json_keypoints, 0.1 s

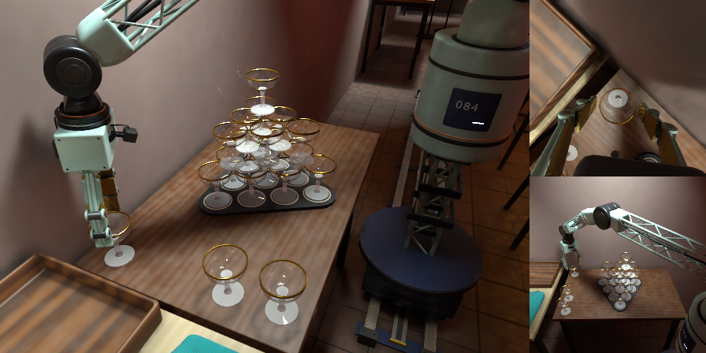R 854 -716 115, 4 -5 -100, -82 -57 0, 106. Base. Camera 1268 -163 647, -75 -33 -57, -40 92 0
{"arm": {"points": [849.0, -709.9, 234.6, 905.6, -680.4, 115.1, 802.4, -752.1, 114.6]}, "base": [0.0, 0.0, 0.000]}

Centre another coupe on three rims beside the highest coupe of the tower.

{"arm": {"points": [849.0, -710.4, 222.5, 905.9, -681.4, 103.1, 802.8, -753.1, 102.6]}, "base": [-0.2, 0.0, 0.000]}
